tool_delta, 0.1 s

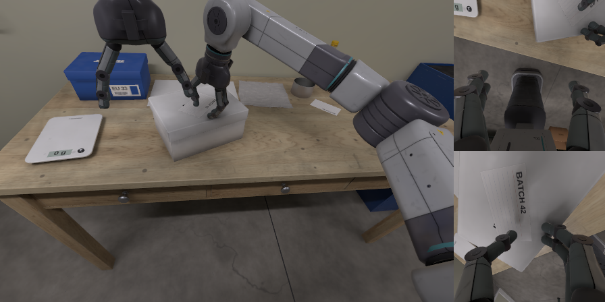R -41 318 493, -20 97 11, 85 23 -47, 39, tips 0 -29 145, 12 28 147, -12 27 147. L -132 191 329, 0 100 0, 95 0 32, 126, tips 0 75 145, 12 -74 147, -12 -74 147. Camera 468, 5 71 70, 100 -8 0

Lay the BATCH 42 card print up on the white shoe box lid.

R501508497499500500501t500499500i500500500m500500500 L500500500500500500500
